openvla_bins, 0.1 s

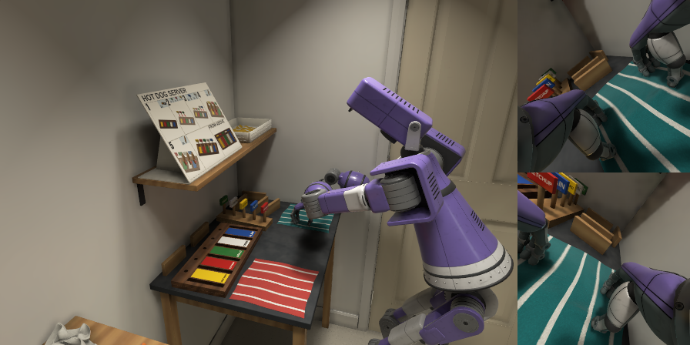R 275 188 1738, 2 94 34, -84 -16 51, 45, tips 15 17 125, 21 77 125, 4 77 125, -13 77 122. L 218 240 1600, 2 94 34, 81 18 -55, 44, tips 15 -17 125, 21 -77 126, 4 -76 125, -12 -77 122. Base. Camera 792, -2 -94 -34

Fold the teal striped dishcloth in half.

128 129 128 128 128 128 118 128 128 128 128 128 128 128 128 128 128 128 128 128 128 128 128 128 128 117 128 128 128 128 128 128 128 128 128 128 128 128 128 128 128
